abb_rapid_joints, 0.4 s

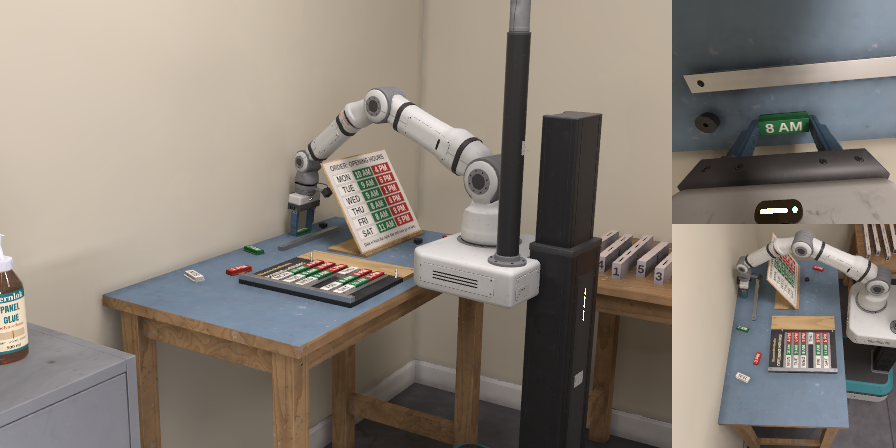R joints 5 61 66 2 45 -14, 771 -54 16, 12 2 -99, -13 99 0, 69. Torso joints 545. Base. Camera -1015 1860 669, 63 -74 -24, -76 -65 0
MoveAbsJ [4.9,61.4,66.2,2.2,45.4,-13.7], vmax, fine, tool0;
g_MoveTo 69.2;
Set_torso [544.9];
Set_base [0.0,0.0,0.0];

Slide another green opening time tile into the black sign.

MoveAbsJ [4.5,55.4,67.7,2.0,49.6,-21.8], vmax, fine, tool0;
g_MoveTo 59.5;
Set_base [0.2,0.0,0.0];
